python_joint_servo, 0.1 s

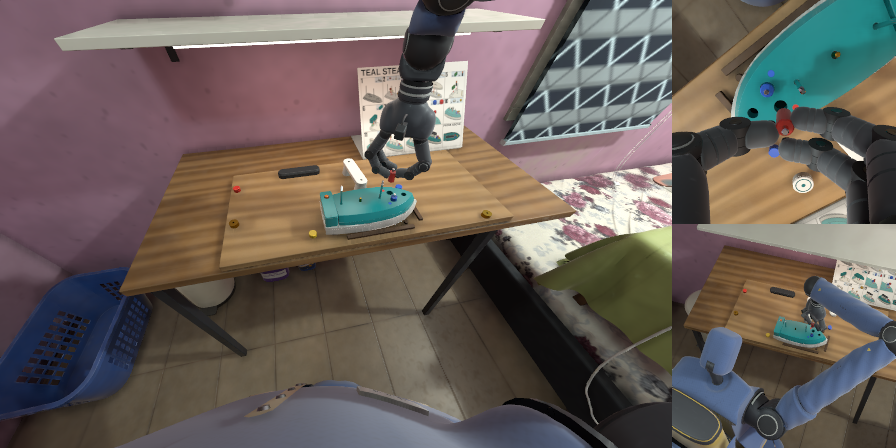R joints 137 33 -120 124 -65 31 112, 610 -123 141, 0 3 -100, 41 91 3, 4, tips 0 -16 158, 15 15 161, -15 6 158. Torso joints 465. Base. Head 3 48. Camera 133 -2 479, 67 3 -74, 5 -100 0
arm.servo_j([2.382, 0.571, -2.093, 2.156, -1.133, 0.534, 1.952])
arm.gripper.move(0.004)
arm.move_thumb(0.000, -0.016, 0.158)
arm.move_index(0.015, 0.015, 0.161)
arm.move_middle(-0.015, 0.006, 0.158)
torso.move(0.465)
base.move(0.000, 0.000, 0.000)
head.move(0.045, 0.837)

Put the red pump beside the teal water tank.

arm.servo_j([2.355, 0.574, -2.111, 2.172, -1.118, 0.487, 1.958])
arm.gripper.move(0.000)
arm.move_thumb(0.000, -0.011, 0.156)
arm.move_index(0.015, 0.009, 0.157)
arm.move_middle(-0.015, 0.007, 0.158)
torso.move(0.466)
base.move(0.000, 0.000, -0.001)
head.move(0.045, 0.836)
